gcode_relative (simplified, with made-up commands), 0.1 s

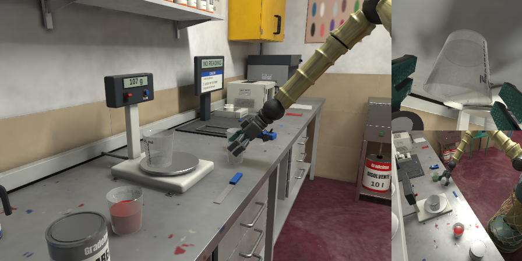R 630 -711 60, 69 10 -72, -14 99 0, 112. Camera 431 423 440, 29 -92 -26, -95 -30 -1

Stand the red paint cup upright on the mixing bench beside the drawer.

G91 G1 X0.0 Y-0.4 Z-0.3
